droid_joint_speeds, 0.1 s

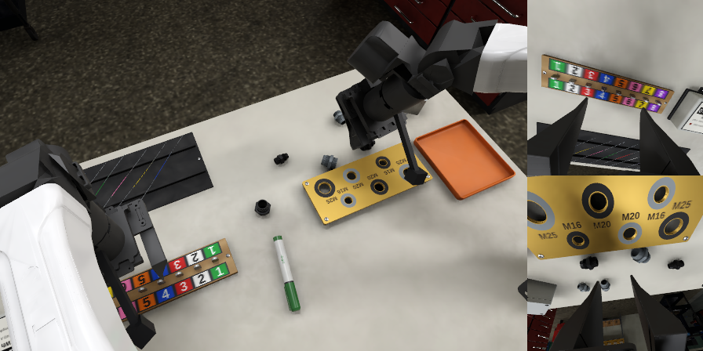R joints 25 22 87 49 99 25, 451 -125 83, 41 1 -91, 3 100 3, 43. L joints -6 29 69 81 93 -9, 415 350 115, 1 5 -100, 5 100 5, 75. Camera 241 217 612, 42 -23 -88, -52 -85 -3

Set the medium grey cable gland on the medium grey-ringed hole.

[-0.22, 0.27, -0.04, -0.69, 0.22, -0.18, 0.43, 0.00, 0.00, 0.00, 0.00, 0.00, 0.00, 0.00]
